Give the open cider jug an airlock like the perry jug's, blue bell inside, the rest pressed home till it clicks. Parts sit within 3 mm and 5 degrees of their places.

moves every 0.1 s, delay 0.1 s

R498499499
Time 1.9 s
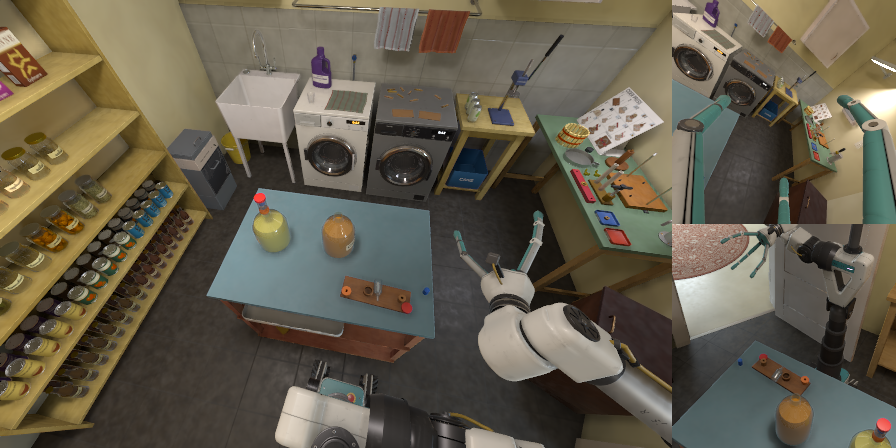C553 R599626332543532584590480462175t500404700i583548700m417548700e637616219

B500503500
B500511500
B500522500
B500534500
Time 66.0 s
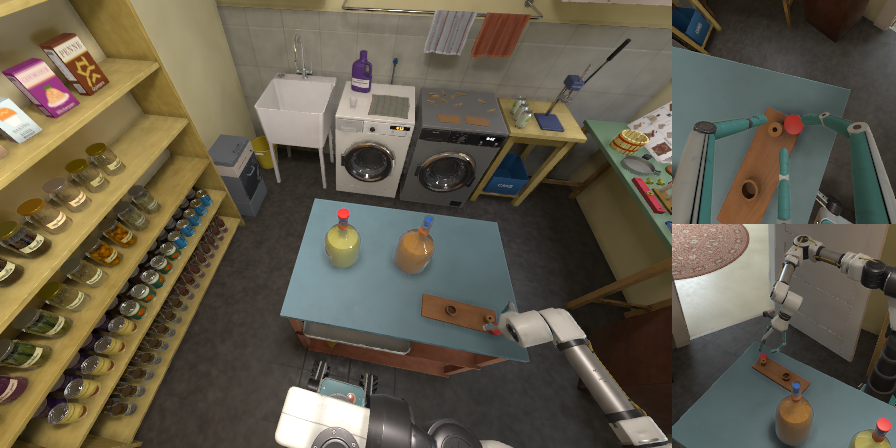C553 R652740312535590526467537413060t500463700i531518699m469518699e641653208

R500503497
hold
hold
hold
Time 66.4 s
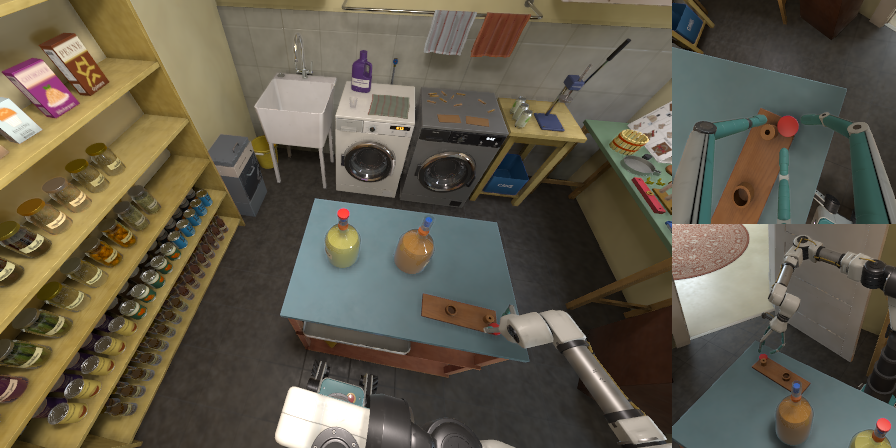C553 R652742311534591525467536413060t500463700i531518699m469518699e641653208

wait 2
R499499500500500501500
R500501501499500503500
R501503502496500506500
R503506503494500508500
R504509503491500512500
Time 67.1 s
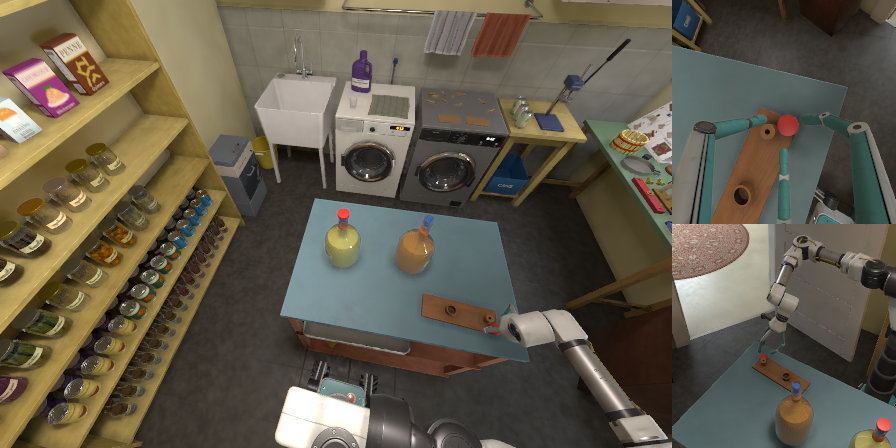C553 R652742311531592523466534412060t500463700i531518699m469518699e642653209

R506511504489500514500
R506512504488500516500
R506512505489500516500e506503531
R505511504490500515500e505502529
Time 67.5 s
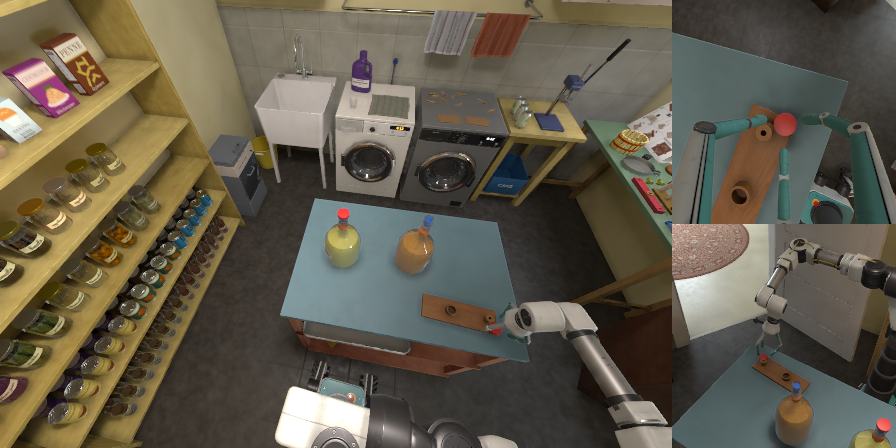C553 R654747312517598512462518409060t500463700i531518699m469518699e643654217

R504510503492500512500e503502526
R502511502495500508500e502502519
R500513501497500504500
R500513500
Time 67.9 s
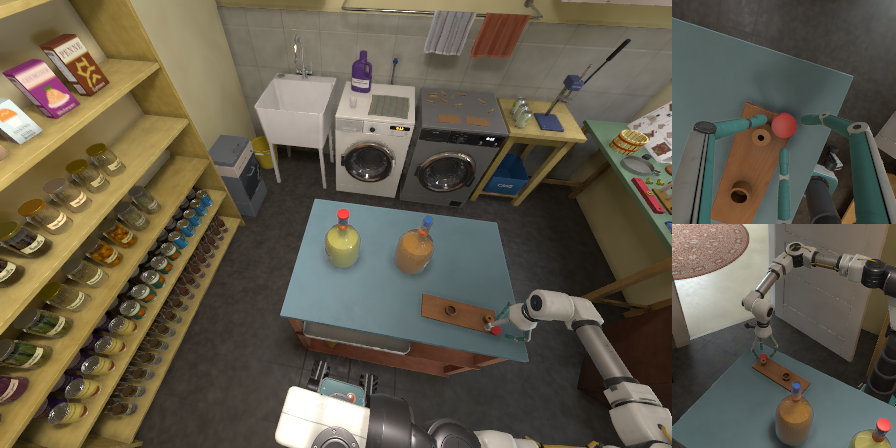C553 R654752312501600501460502408060t500463700i531518699m469518699e644655225

R499511499
R499507499
hold
hold
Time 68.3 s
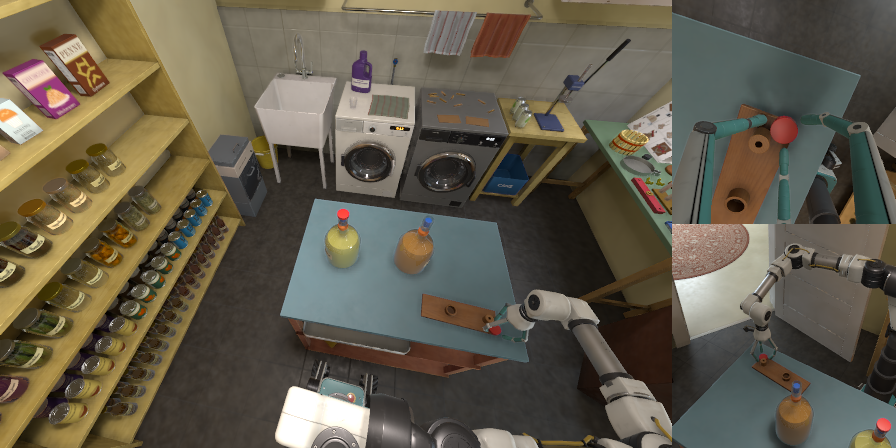C553 R654756312500600500460500408060t500463700i531518699m469518699e644656227

hold
R498498499
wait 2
R498499499t500506499i496498500m505497500
R498500499t500512499i491495500m509495500
Rt500504499i496498499m504498499
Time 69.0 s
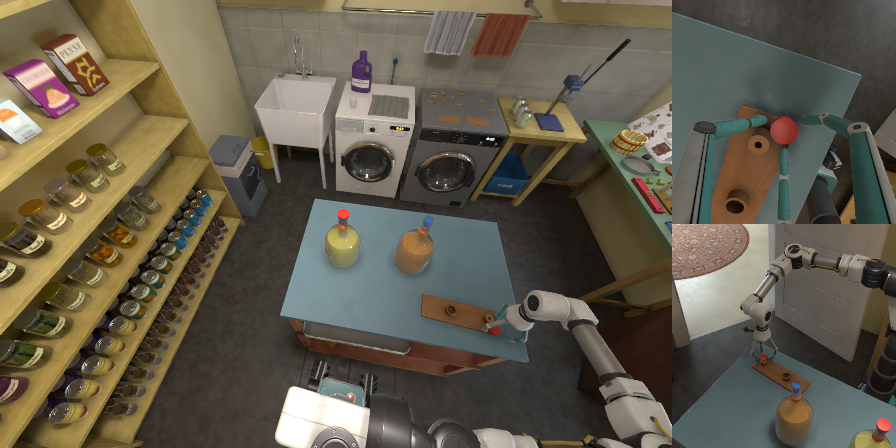C553 R654756312500600500460500408058t500464700i531518699m469518699e644656227

Rt500507499i490494498m509495498
Rt500502500i498499500m502499500
Rt500501500
Rt500504499i494497499m506496499
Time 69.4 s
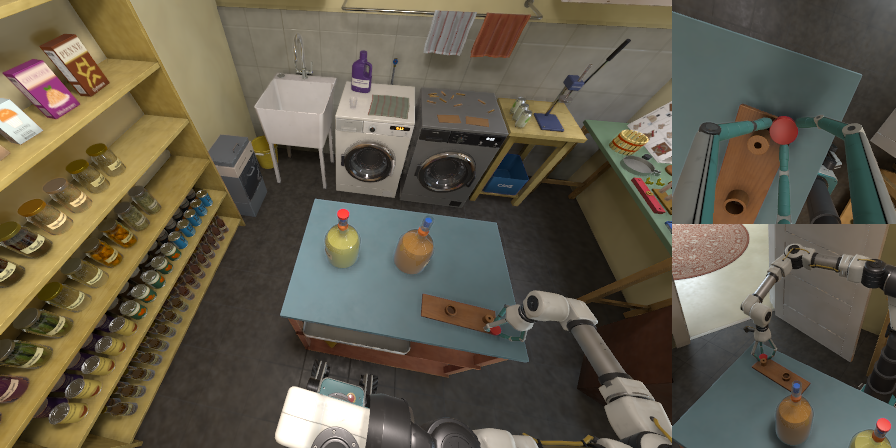C553 R654757312500600500460500408041t500473699i523513698m477513699e644656227

R499498499t500508498i487493496m513493496
R499494498t500509498i487492496m513492496
R499487498m513494496
R500476497
R500468497
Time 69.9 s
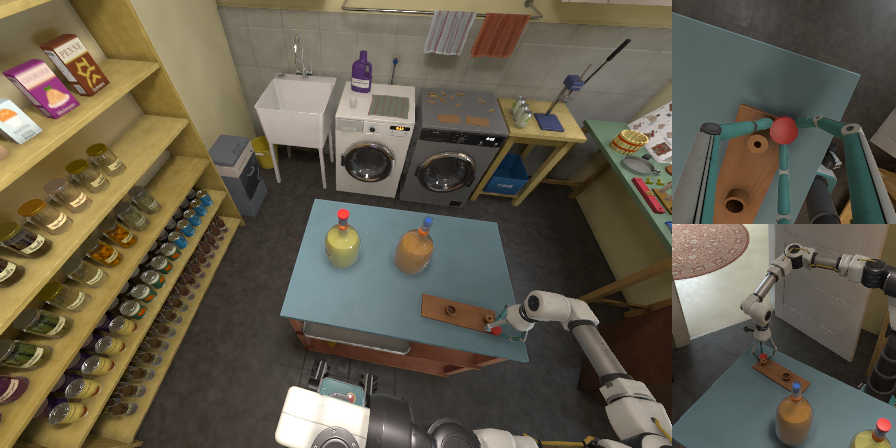C553 R654756312500600500460500408039t500474698i522513699m478512699e644656227

R499462498500500499500m512494497
R495459500502499498500i487494496
R489456508505497495500
R483454515509495491500
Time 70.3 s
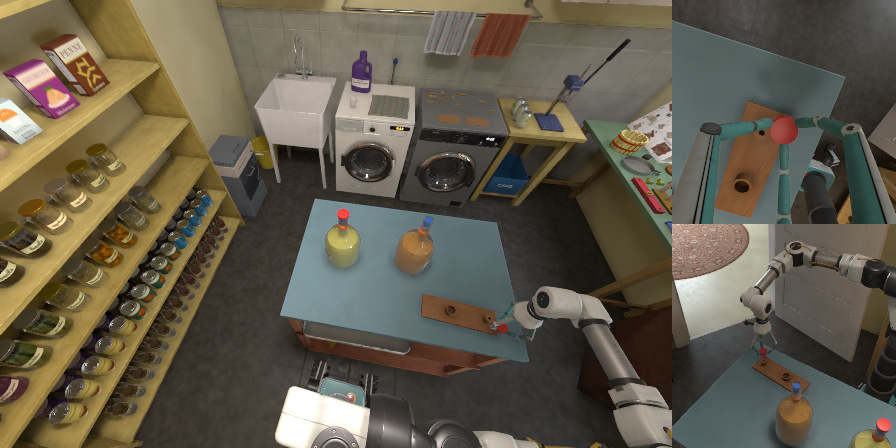C553 R654744312501600501460501408039t500474698i523512699m478513699e644654223

R477452523512494488500
R473451526515493486500
R471451529516492486500
R470451529516492485500
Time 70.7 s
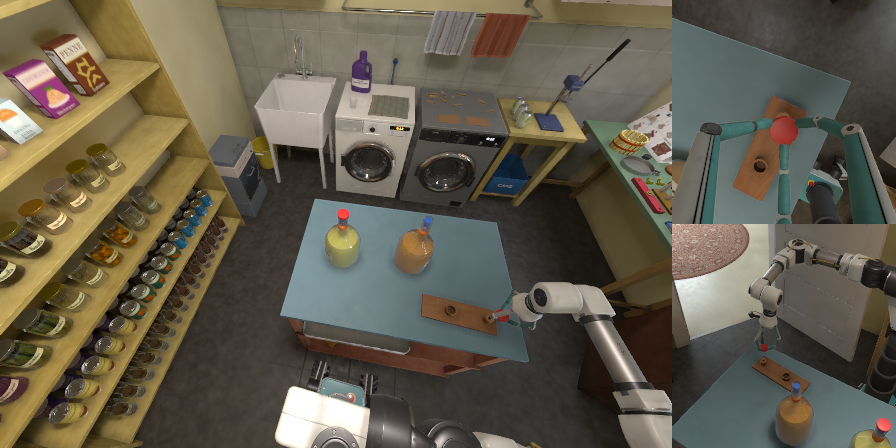C553 R649729319513598514467518407039t500474698i522513698m478513699e644653220

R470451530516492485500
R470451530517492485500
R470451530517492485500
R471452530517492485500
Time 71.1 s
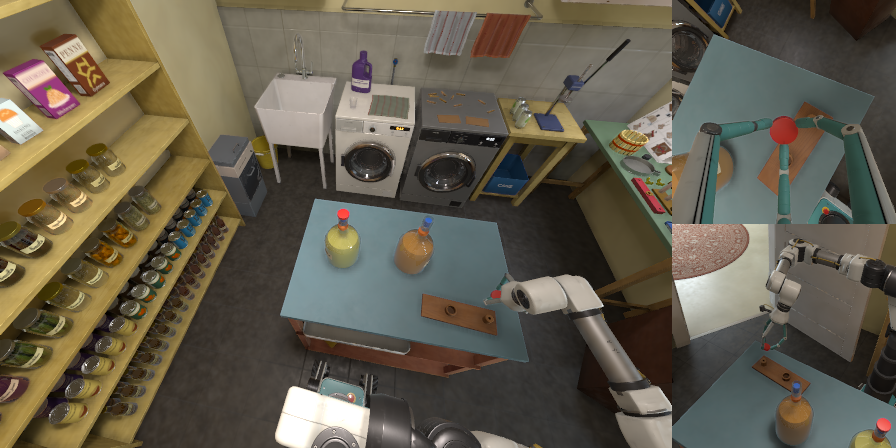C553 R641712331527590534481540410039t500474698i522513698m478513699e644651221

R470452531516491486500
R469452533515491486500
R467453535512491488500
R465455537508490490500
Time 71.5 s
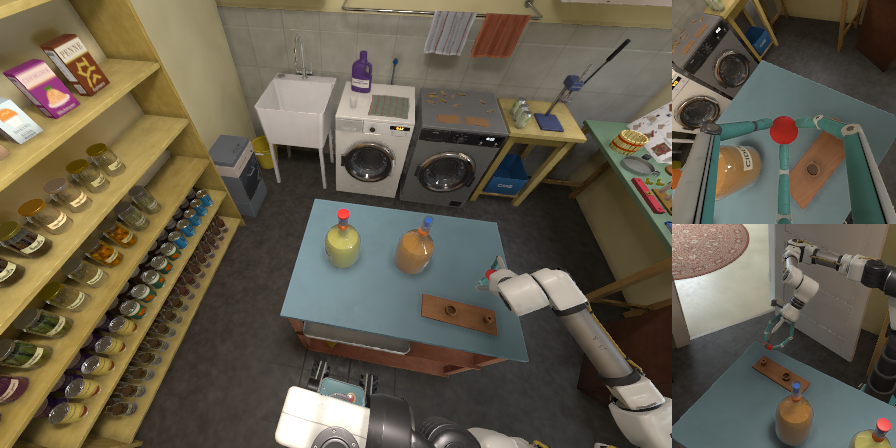C553 R632695343537576553498558418039t500474698i522513698m478513699e644650226

R463458540503490493500e498480543
R461463542497489497500e495475550
R461469542490490501500e490471558
R462476541485490504500
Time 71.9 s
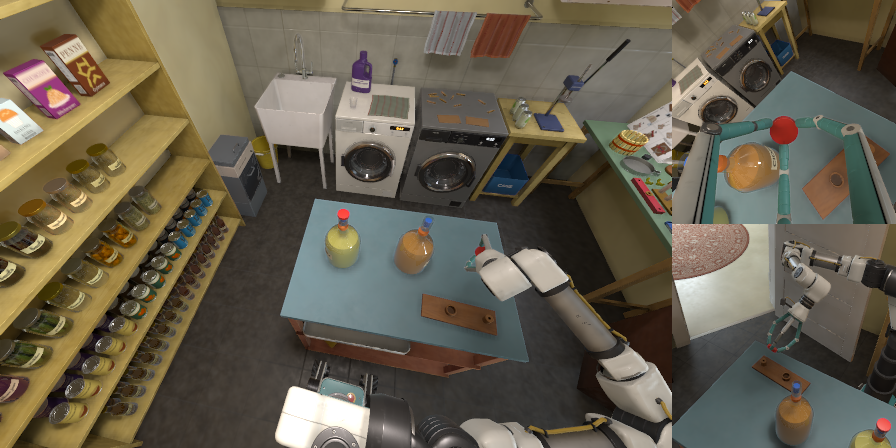C553 R620681357537570561513562422039t500474698i522513698m478513699e644644242

R465483537481491507500
R468487534480492508500
R470490531479493509500
R470491531480493509500
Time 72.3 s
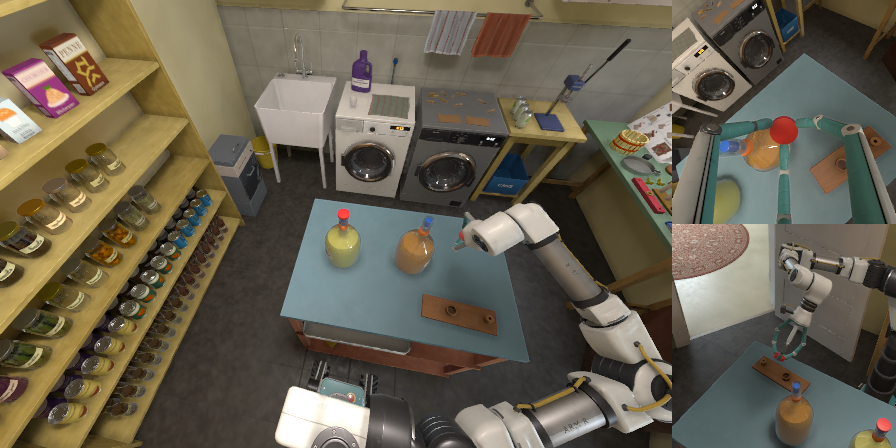C553 R607675370524585547518543412039t500474698i522513698m478513699e636634268

R470492531480493508500
R470493531480493508500
R470493531480494508500
R471493530480494508500
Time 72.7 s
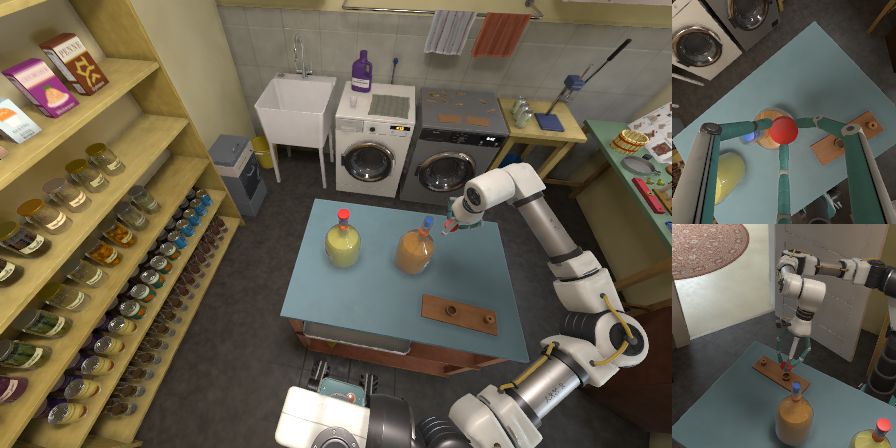C553 R597673380512596526522523405039t500474698i522513698m478513699e624629288

R473494527482494507500
R477495523484495506500
R483496516489496505500
R488496510493498503500
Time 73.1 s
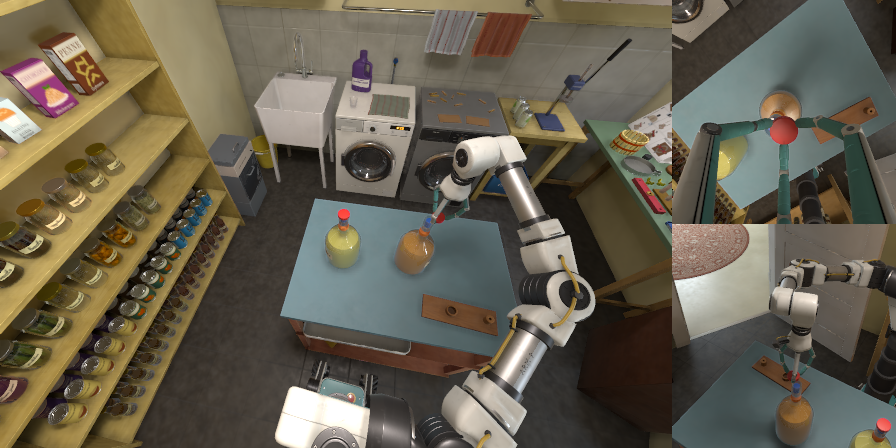C553 R589672386503600507527506404039t500474698i522513698m478513699e612627301

R493497504
hold
R498498499500500500500
R499499499
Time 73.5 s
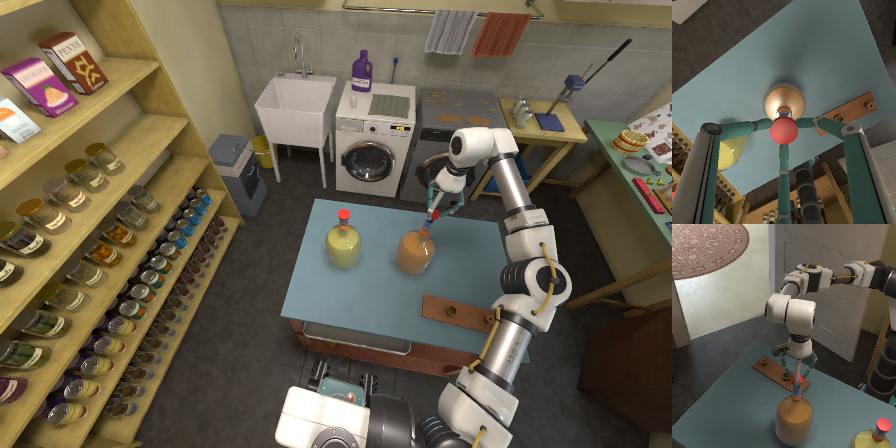C553 R586672389500600500529500404039t500474698i522513698m478513699e606627306

hold
hold
hold
R498502499t500506499i490494497m511495497
R498506499t500504499i492496498m508497498
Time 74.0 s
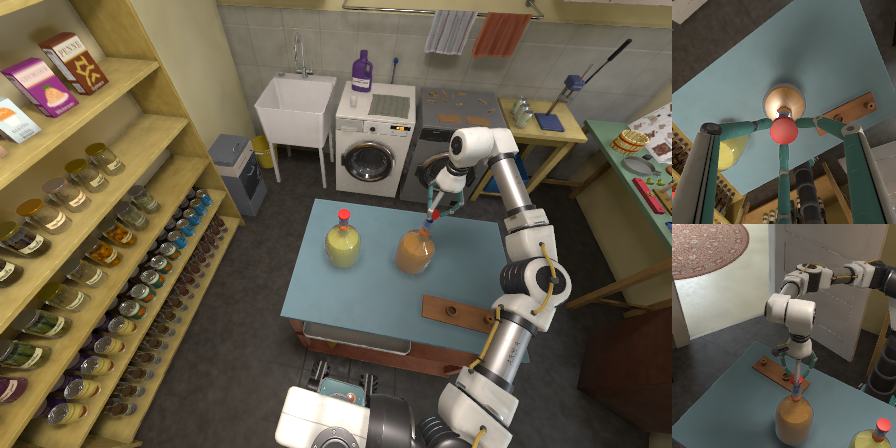C553 R586672389500600500529500404039t500474698i522513698m478513699e606627306

R498510499499500500500t500502500i494497499m506498499
R498512498t500501500i495498499m504499499
R498511498i496499499m503499499
R498508499t500501500i497499499m502499499
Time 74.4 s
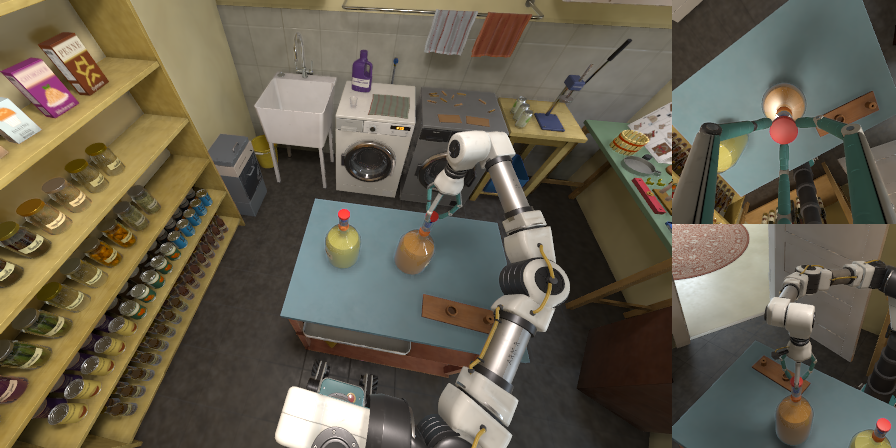C553 R586675389500600499529500404040t500473699i523513699m478513699e606628306

R498506499
R498505499t501500500i498499499
R498504499m502500500
R498503499
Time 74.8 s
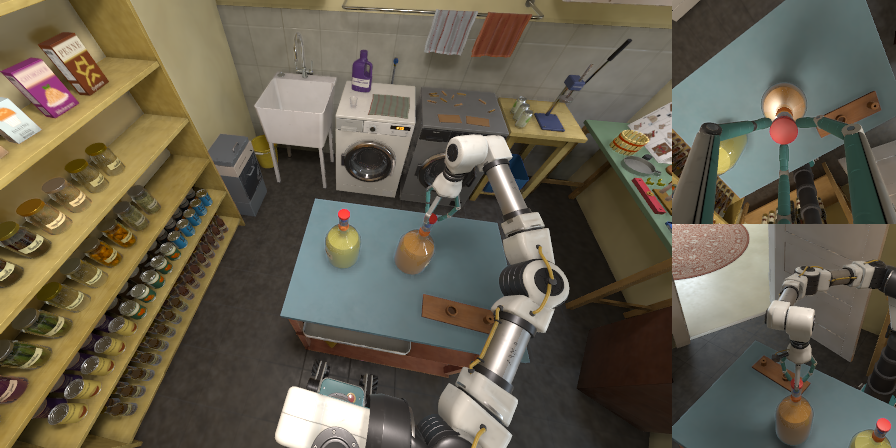C553 R586678389500600499529499404041t500472699i523513699m477513699e607630306

Ri498499500m501500500
R499501499i499500500m501499500
R499500499
hold
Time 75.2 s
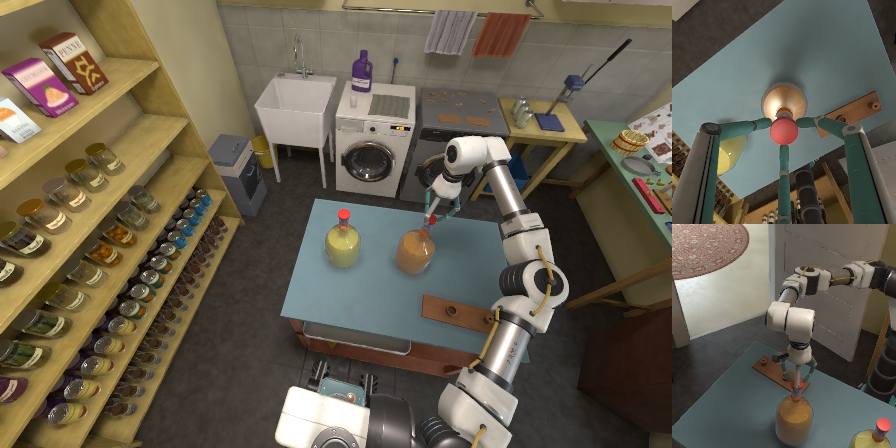C553 R586679389500600499529499404042t500472699i523514699m476514699e607630306

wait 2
Rt500499500i501500500m501499500
Rt500498500i502501500m498501500
Rt500497501i504502501m497502501
Rm497502500
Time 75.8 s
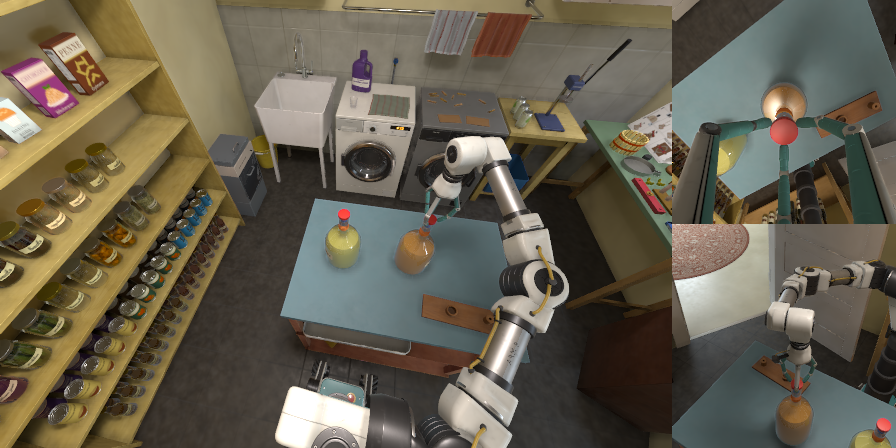C553 R586679389500600499529499404044t500471699i524514699m476514699e607630306

Rt500498500m498501500
hold
R498494499
R498490499
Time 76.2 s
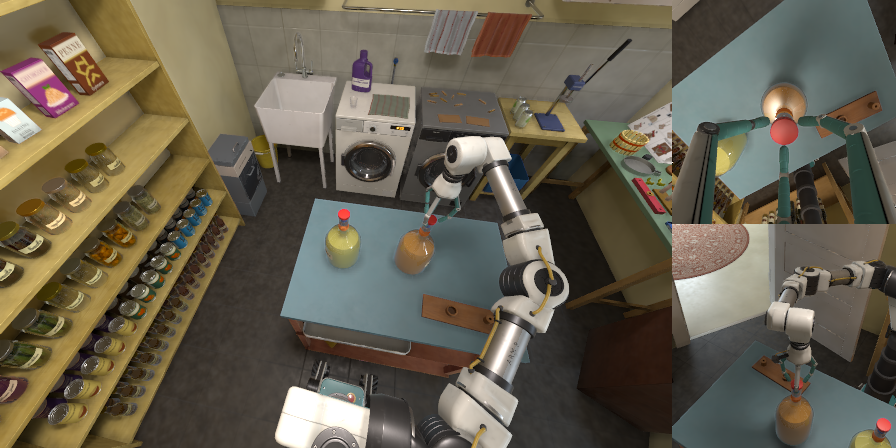C553 R586679389500600499529500404050t500469699i527516700m473516699e607630306

R498488499
R498489499
hold
hold
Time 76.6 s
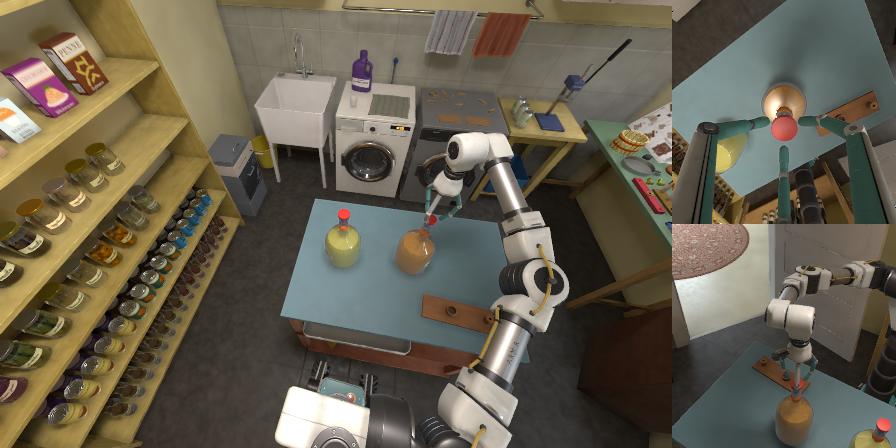C553 R586676389500600499529499404050t500468699i527516700m473516699e607629306

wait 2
Rt500505500i495497500m505497500
Rt500511500i490494500m510494500
Rt500511500i490494500m510494500
Rt500511500i490494500m510494500
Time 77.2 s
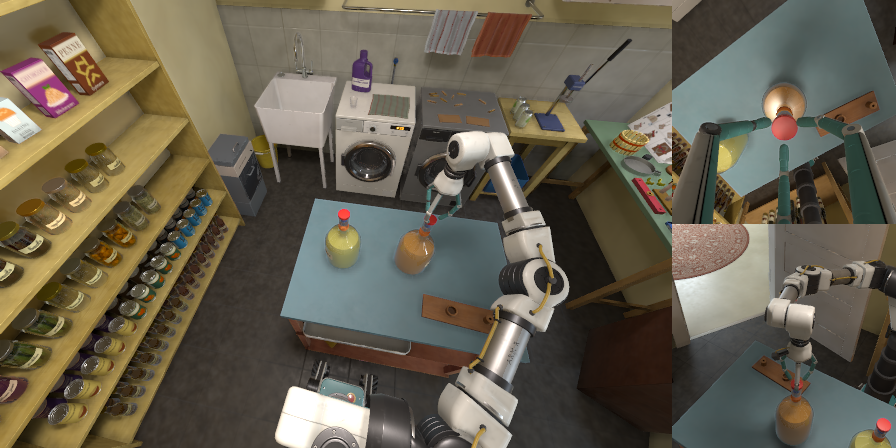C553 R586675389500600499529499404040t500474699i523513700m477513699e606628306

Rt500509497i487493496m512493496
Rt500501500i499499500m501499500
Rt500503500i496497499m504497499
Rt500516495i481489492m519489492
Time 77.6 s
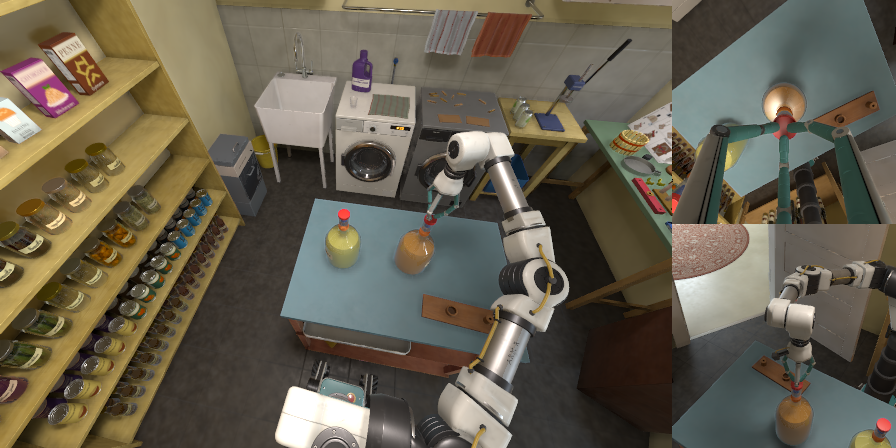C553 R586675389500600499529500404012t500486698i509506697m490506697e606628306

Rt500500501i501501501m499501501
Rt500496502m494504503
Rt500493503
hold
